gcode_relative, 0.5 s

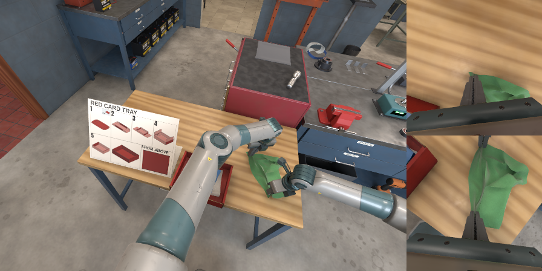R 609 -89 827, 17 10 -98, 51 -86 0, 3. L 794 26 826, 15 7 -99, 44 -90 0, 2. Base. Camera 167 178 1650, 62 12 -78, 29 -95 8

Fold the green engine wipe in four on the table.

T1 G91 G1 X29.3 Y-27.6 Z85.8 A-0.5 B-1.2 C13.9 S2.2
T2 G91 G1 X-5.6 Y12.7 Z89.2 A-0.2 B-0.8 C13.7 S2.1
